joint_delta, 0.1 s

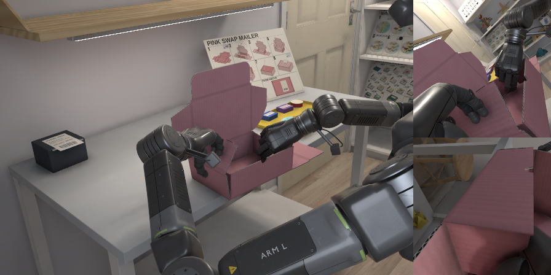R joints 65 49 -61 115 45 -46 -34, 577 -128 21, 75 -10 -66, 13 99 0, 0, tips 15 39 124, 22 52 126, 6 52 124, -10 43 56, -22 42 51. L joints 60 46 -35 99 105 -60 -45, 542 128 104, 21 -46 -86, -20 84 -50, 51, tips 15 -14 125, 23 -80 125, 6 -79 125, -10 -40 66, -21 -39 59. Torso joints 172. Base. Camera -94 749 549, 66 -64 -39, -71 -71 -5

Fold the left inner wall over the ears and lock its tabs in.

R493499496496492507498500t505520492i498488495m500498499r500500500l501500500 L496431515398588425342499t500500500i500500500m500500500r500500500l500500500 B500500500
